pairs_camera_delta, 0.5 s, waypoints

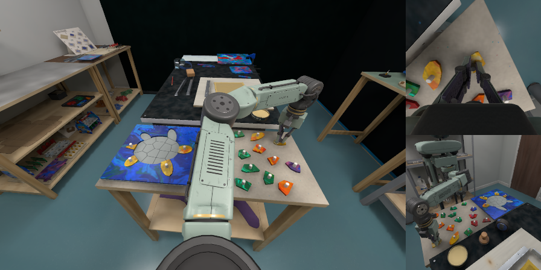R 367 17 680, 0 75 67, 75 44 -49, 9. Base. Camera 496, 0 -74 -67

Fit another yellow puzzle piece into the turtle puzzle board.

position x=-11 y=-23 z=-20 rotation rx=+0.0 ry=+0.7 rz=+0.7 grip=-3 | base forward=+0 left=+0 turn_left=+0.0
